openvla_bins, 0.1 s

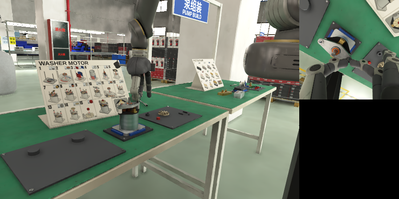R -49 -1 842, -5 97 25, 17 -23 96, 3, tips 0 -15 158, 30 104 173, 0 12 160, -30 104 171. Base. Camera 328, 5 -97 -24

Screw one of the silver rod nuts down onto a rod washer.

128 128 128 130 94 120 13 128 128 128 128 128 128 128 128 128 128 128 128 128 128 128
